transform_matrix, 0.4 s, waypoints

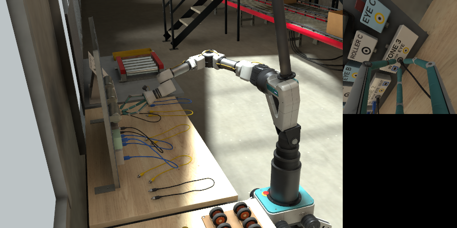R 842 -399 109, 94 -2 -34, -34 1 -94, 25, tips 0 -19 200, 16 10 199, -17 9 199. Base. Camera 963 1562 986, -18 -88 -43, -97 23 -7
matrix: -0.024 -0.345 0.938 0.842 -1.000 0.009 -0.022 -0.399 -0.001 -0.939 -0.345 0.109; gripper: 0.025; thumb: 0.000 -0.019 0.200; index: 0.016 0.010 0.199; middle: -0.017 0.009 0.199
base: 0.000 0.000 0.000

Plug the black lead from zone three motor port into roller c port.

matrix: -0.256 -0.427 0.867 0.827 -0.966 0.143 -0.215 -0.436 -0.032 -0.893 -0.449 0.124; middle: -0.016 0.009 0.199
